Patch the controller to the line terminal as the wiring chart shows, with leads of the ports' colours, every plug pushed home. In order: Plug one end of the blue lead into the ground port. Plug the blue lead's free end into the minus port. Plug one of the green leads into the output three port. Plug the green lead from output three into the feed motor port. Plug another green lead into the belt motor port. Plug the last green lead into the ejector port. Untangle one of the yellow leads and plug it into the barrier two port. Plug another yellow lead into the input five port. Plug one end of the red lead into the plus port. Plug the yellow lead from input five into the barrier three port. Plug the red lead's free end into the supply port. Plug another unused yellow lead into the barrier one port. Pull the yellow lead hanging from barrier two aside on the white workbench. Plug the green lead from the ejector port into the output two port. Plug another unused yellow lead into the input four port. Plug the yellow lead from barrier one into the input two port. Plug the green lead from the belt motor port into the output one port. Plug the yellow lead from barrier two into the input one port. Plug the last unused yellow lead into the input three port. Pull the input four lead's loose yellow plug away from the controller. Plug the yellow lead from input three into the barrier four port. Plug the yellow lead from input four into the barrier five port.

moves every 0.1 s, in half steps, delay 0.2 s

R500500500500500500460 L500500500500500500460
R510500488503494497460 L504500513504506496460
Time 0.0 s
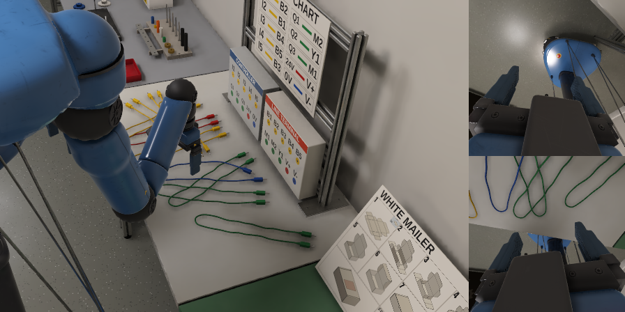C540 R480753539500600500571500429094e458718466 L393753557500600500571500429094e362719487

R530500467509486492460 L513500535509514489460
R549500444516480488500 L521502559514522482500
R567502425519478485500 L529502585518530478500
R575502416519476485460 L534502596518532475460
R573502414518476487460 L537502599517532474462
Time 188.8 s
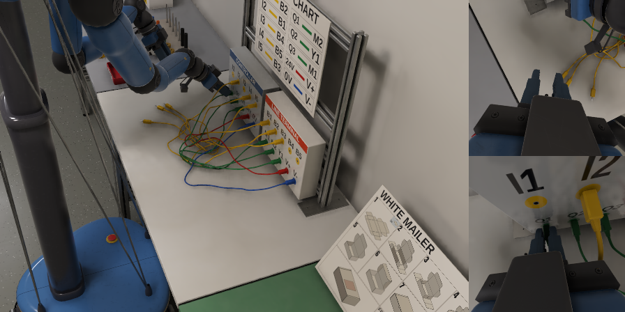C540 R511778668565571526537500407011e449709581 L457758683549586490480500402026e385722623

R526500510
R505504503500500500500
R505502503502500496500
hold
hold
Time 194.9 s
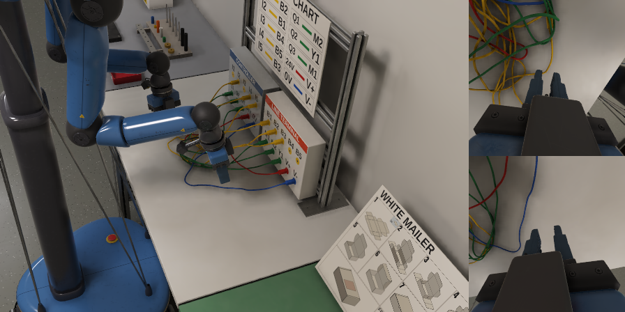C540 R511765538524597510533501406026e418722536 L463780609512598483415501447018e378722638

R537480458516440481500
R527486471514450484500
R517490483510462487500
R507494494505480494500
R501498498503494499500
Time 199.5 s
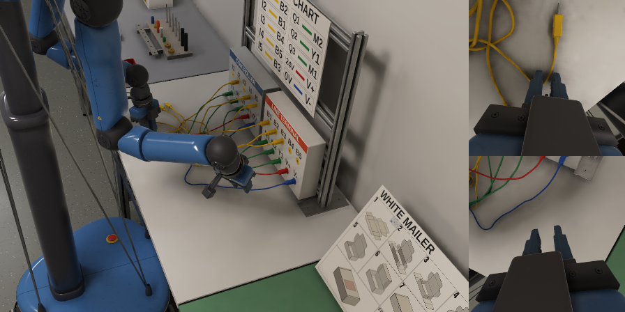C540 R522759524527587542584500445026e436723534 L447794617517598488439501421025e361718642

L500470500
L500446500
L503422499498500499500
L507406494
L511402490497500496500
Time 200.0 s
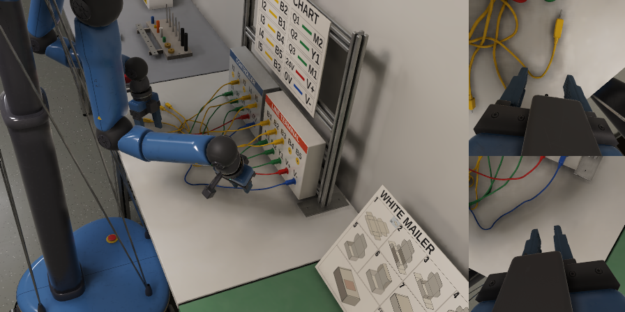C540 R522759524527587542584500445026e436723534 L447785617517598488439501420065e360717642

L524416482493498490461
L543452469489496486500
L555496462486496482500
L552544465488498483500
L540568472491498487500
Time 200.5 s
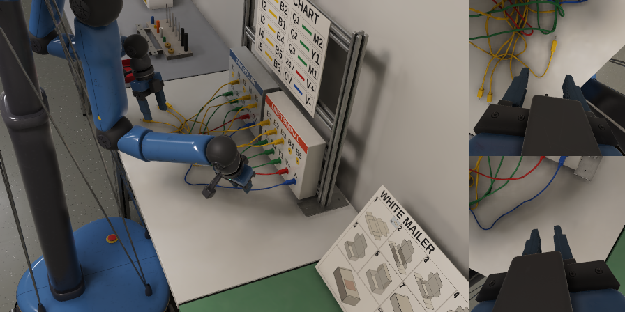C540 R522759524527587542584500445026e436723534 L454766612526595482441501419054e361717642

L525562481493498490500
L511544490494498493500
L504522497
hold
hold
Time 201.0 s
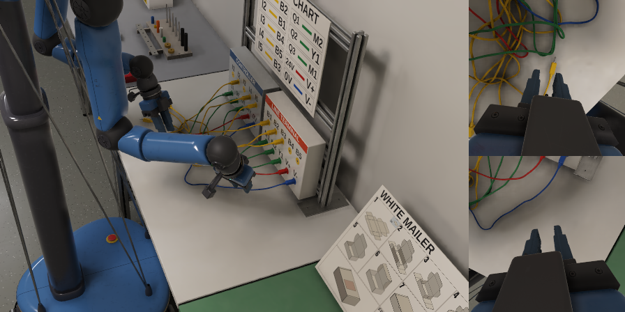C540 R522759524527587542584500445026e436723534 L462780606535591476443500418026e365719643

L478500510500504500494
L454500518500506500500
L445498523500506500500
L451504519500506500500
L478526505
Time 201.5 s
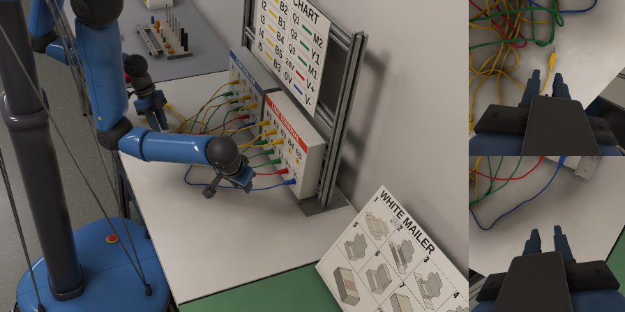C540 R523759524527587542584500445026e436723534 L456780609534591475440500420020e360717643

L507550490
L523556484
L524550482
L531530477
L537514469
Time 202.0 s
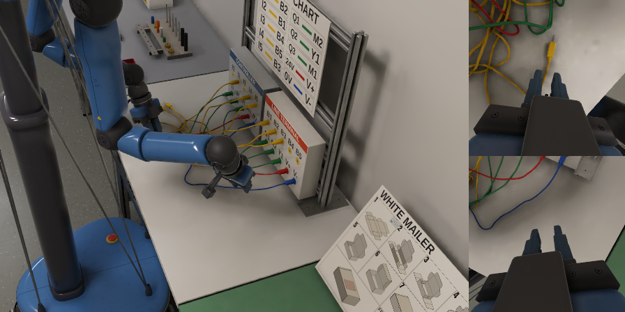C540 R522759524527587542584500445026e436723534 L454790608534591474439500421020e359716643

L536506470
L528502478
L515500487
hold
L500498500
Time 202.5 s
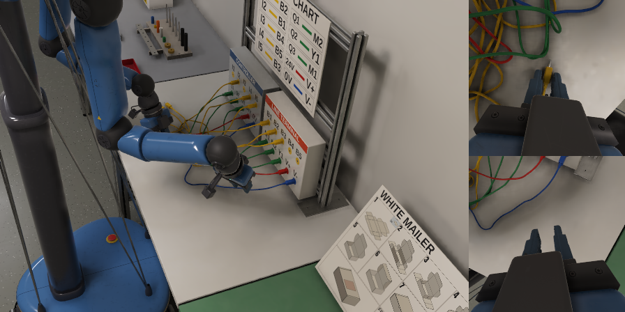C540 R522759524527587542584500445026e436723534 L463794601534591474439500421020e370720643

L500498500
L500500500500500500480
L500500500
hold
hold
hold
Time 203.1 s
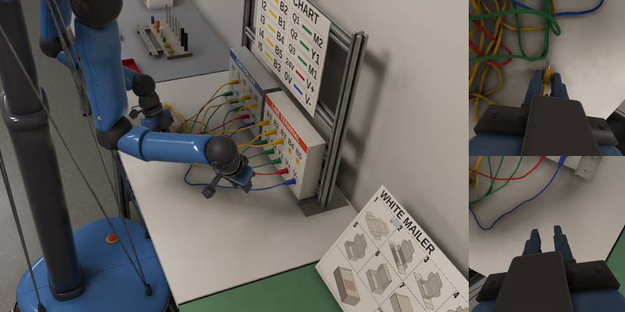C540 R522759524527587542584500445026e436723534 L463794601534591474439500421020e371720643

hold
hold
hold
L478496518
L454494536
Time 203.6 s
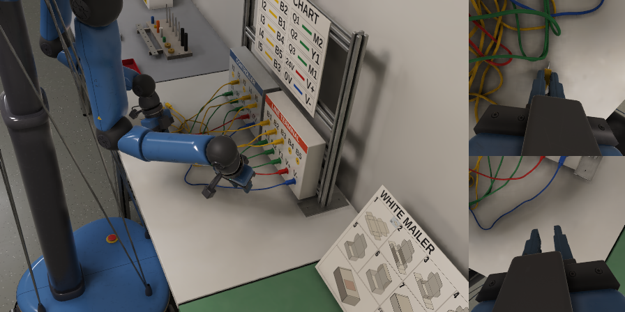C540 R522759524527587542584500445026e436723534 L463794601534591474439500421011e371720643

L445490543
L451482539
L471464524
L493444510
L509420509502492501500
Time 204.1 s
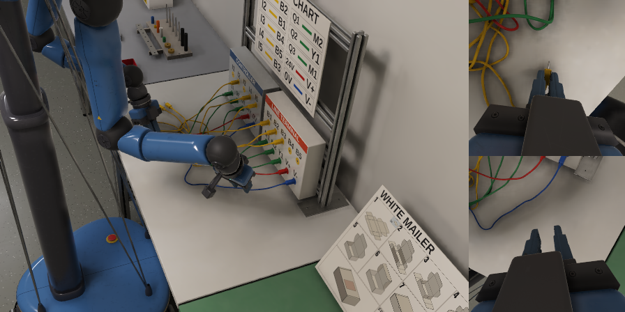C540 R522759525527587542584500445026e436723534 L452790610534591474439500421011e358716643

L517402517502484501500
L527398528500478500500
L536404541500474500500
L550416554499468502500
L559432567501462503500
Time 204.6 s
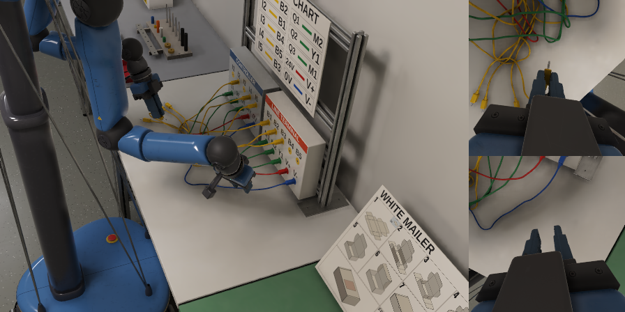C540 R522759524527587542584500445026e436723534 L456766615537591479449501414011e355715641

L568452576502458501500
L576470582502456501500
L579486586502456501500
L578498587502456501500
L577508585502458501500
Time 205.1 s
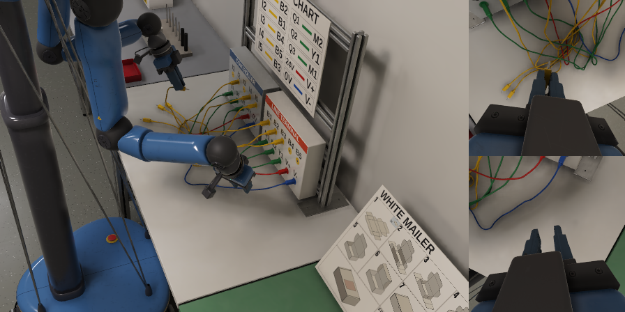C540 R522759524527587542584500445026e436723534 L473751635541591494484500401011e371721633

L578516583502458501500
L580524579500456500500
L579528572500458500500
L567526556502468501500
L548518538502478501500
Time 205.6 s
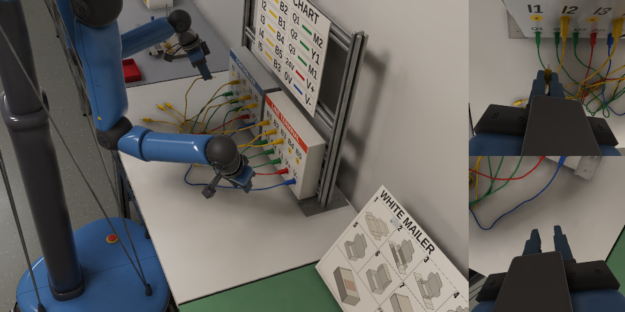C540 R522759524527587542584500445026e436723534 L495756658539592510525500403011e395723635

L525510518500488500500
hold
L500498500
hold
hold
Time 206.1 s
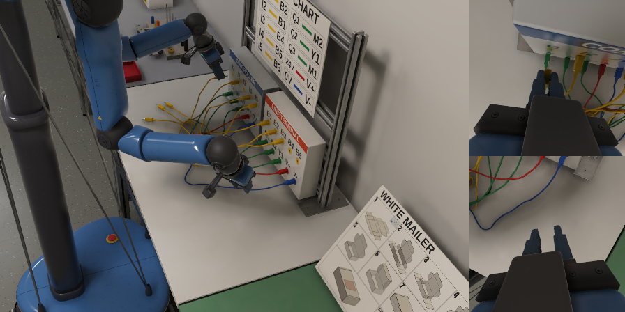C540 R522759525527587542584500445026e436723534 L504759665536592516539500408011e406722638

hold
L502498501
L505496503
L507496503
L509498504
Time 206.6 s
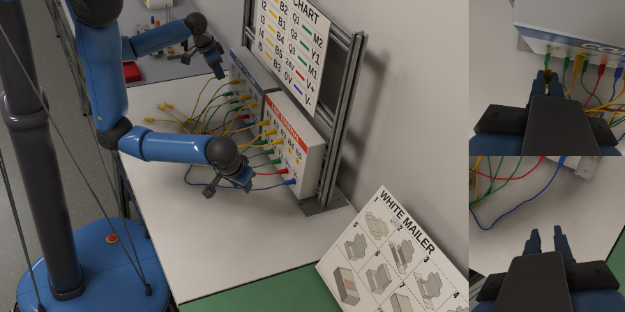C540 R522759524527587542584500445026e436723534 L504759665536592516539500408011e406722638

L511500505
L511500505501500498500
L509498504
L509498504
L510498502
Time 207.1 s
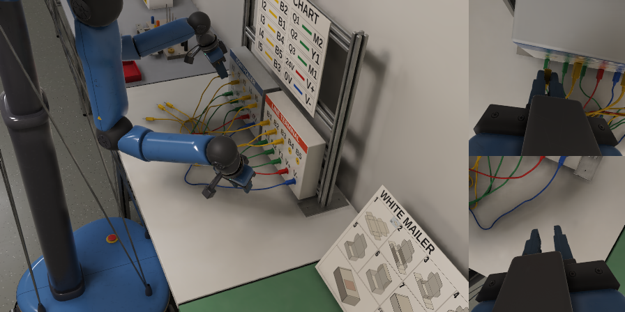C540 R522759524527587542584500445026e436723534 L507759666537591516539500408011e409722638

L510500502
L511500505
L513498506
L513498506
L513498506
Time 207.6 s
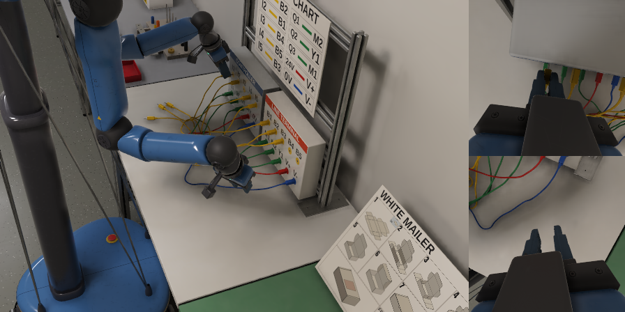C540 R522759524527587542584500445026e436723534 L509759667537592516538500408011e412721639

L514498507
L518498508
L520498509
L518498508
hold
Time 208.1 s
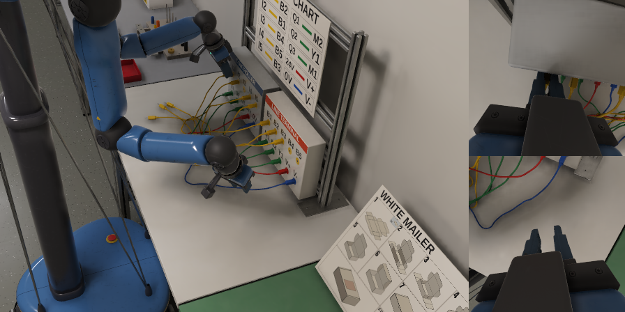C540 R522758524527587542584500445026e436723534 L511759668536592515539500408011e414721640

hold
L505498504
L497498501
L496498498
hold
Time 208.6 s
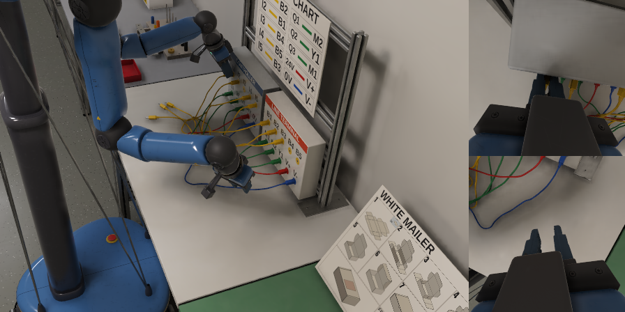C540 R522759524527587542584500445026e436723534 L511759668537592515538500408011e414721640

hold
hold
hold
hold
hold
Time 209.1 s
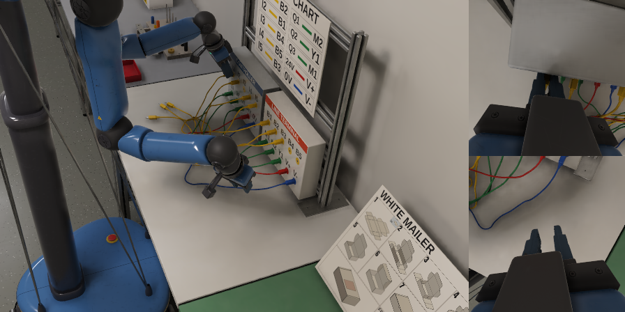C540 R522759525527587542584500445026e436723534 L511759668537591516539500408011e413721640

hold
hold
L498498499
hold
hold
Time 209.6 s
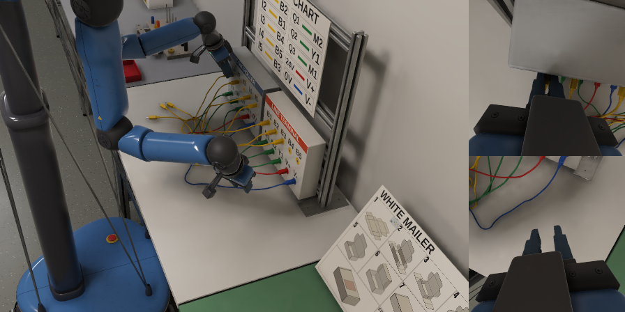C540 R523759525527587542584500445026e436723534 L511759668537591516539500408011e413721640

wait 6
L500498500500500500515
hold
hold
hold
hold
L498500499
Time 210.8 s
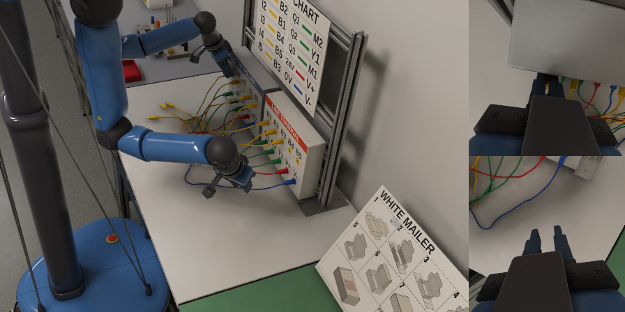C540 R522759524527587542584500445026e436723534 L511759668537591516539500408011e413721640

L495492497500500500526
L483468494
L467444491
L449428487
L435430487499492502500
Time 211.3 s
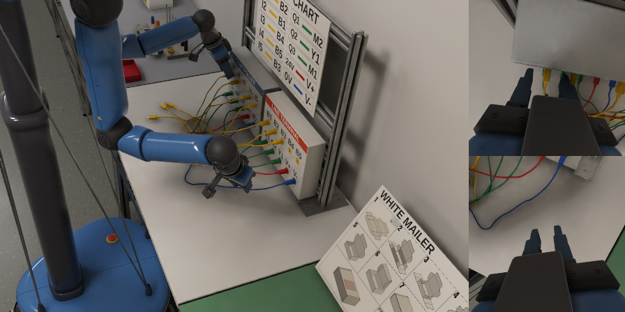C540 R522759525527587542584500445026e436723534 L509755667537591516539500408052e412721639

L428460493499474502500
L432494499500456500500
L441518503500446500500
L451530506502440501474
L455538506502438501500
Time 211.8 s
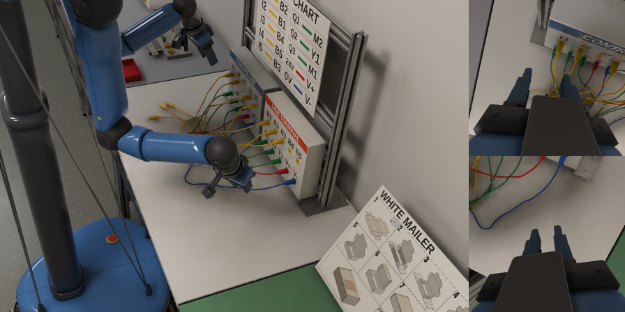C540 R522759524527587542584500445026e436723534 L492743665534591522555500417052e402723636

L455542506500440500500
L455544506500440500500
L456546504500440500500
L457546502500440500500
L458548500502440501500
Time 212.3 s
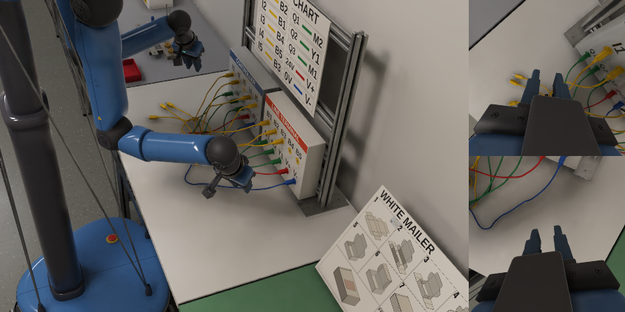C540 R522759524527587542584500445026e436723534 L479753667516591538592500461026e394723635

L457550498502438501500
L455548497500438500500
L452548495500440500500
L449548491500440500500
L444546487500440500500
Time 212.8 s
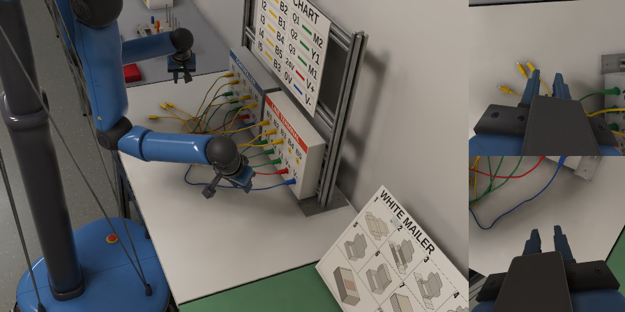C540 R522759524527587542584500445026e436723534 L467767667492591541598501519026e393723635

L445540485500446500500
L450530483500460500500
L463518485500474500500
L484506492
L496500498500498500500
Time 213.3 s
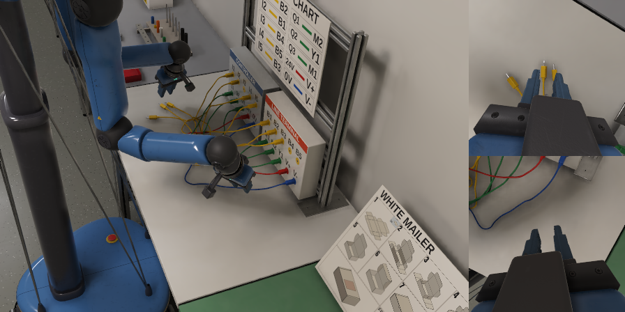C540 R522759525527587542584500445026e436723534 L453779663472591532576500565026e389723634

L500500500
hold
L503512504500498500491
L509542509500490500500
L513560510500486500500
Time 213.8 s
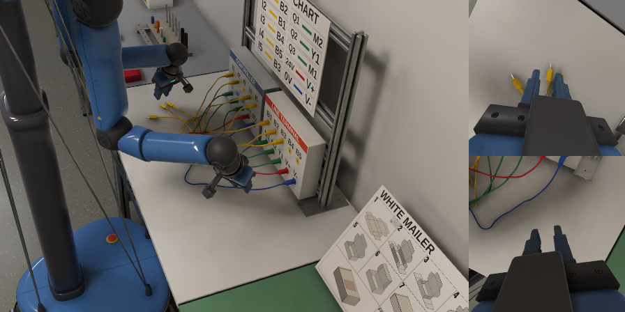C540 R522759524527587542584500445026e436723534 L451780662471591531573500569026e388723634

L510552507
L504536502
L501520498
L498510499
L500504500
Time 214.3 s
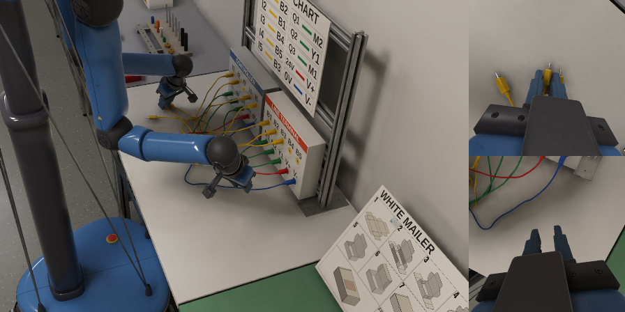C540 R523759525527587542584500445026e436723534 L453793664468590529568501573017e394723635

hold
hold
L500500500500500500483
hold
hold
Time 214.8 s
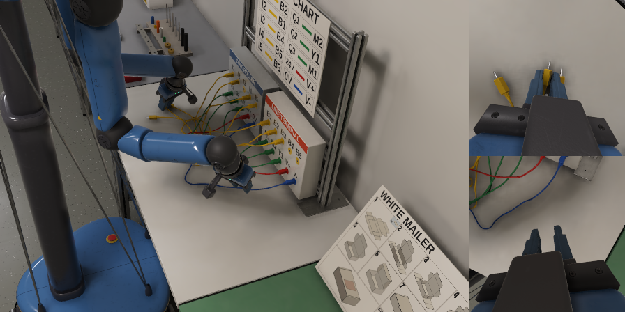C540 R522759524527587542584500445026e436723534 L453794664469591529568500573017e394723635

hold
hold
hold
hold
hold
L498500499500500500514
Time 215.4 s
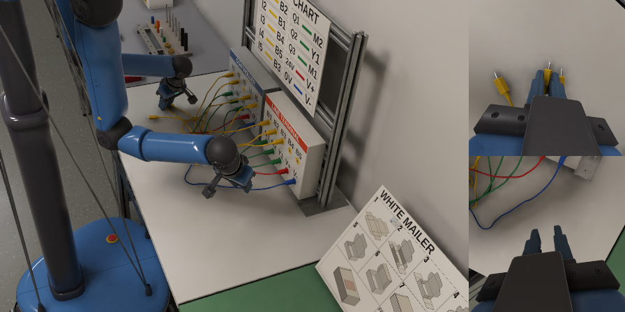C540 R522759524527587542584500445026e436723534 L453794664469591529568500573014e394723635

L498500499500500500512
hold
hold
L504498497500500500472
L511494492
L516490485
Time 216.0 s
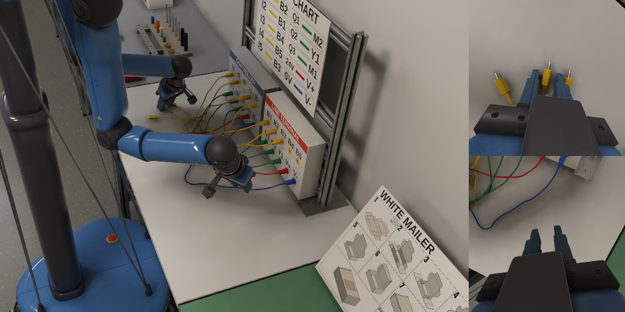C540 R522759524527587542584500445026e436723534 L452794664469591529568500573028e394723635

L519490483
L518484484
L511468490
L501458494
L486458493
